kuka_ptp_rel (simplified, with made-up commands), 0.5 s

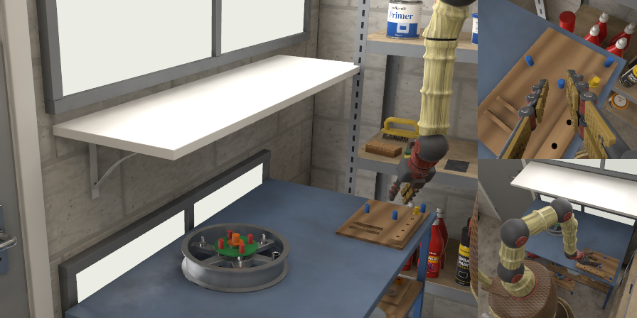R joints 33 25 63 93 -154 42 2, 419 -347 103, 33 -56 -76, -87 -49 -1, 27. Torso joints 410. Base. Camera 172 1495 819, 36 -87 -32, -92 -39 2

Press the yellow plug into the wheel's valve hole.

PTP_REL {A1 8.61, A2 2.89, A3 0.10, A4 -3.10, A5 -2.47, A6 -0.32, A7 -0.66}
